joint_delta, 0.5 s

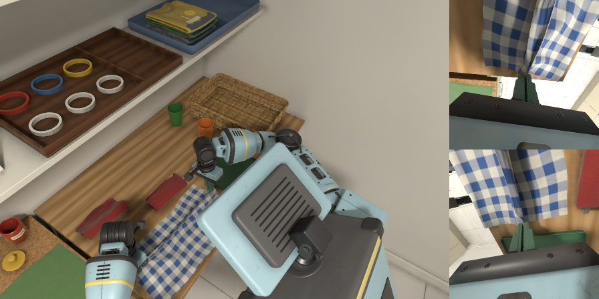R joints 127 34 -88 86 100 -100 -37, 553 -192 873, -16 0 -99, 99 0 -16, 2. L joints 127 35 -87 86 99 -101 -38, 554 202 872, -16 0 -99, -99 0 16, 2. Torso joints 300. Base. Camera 172 386 1867, 34 -58 -74, -82 -56 7

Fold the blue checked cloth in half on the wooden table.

R481452492393495491442498 L491455476395503502439499
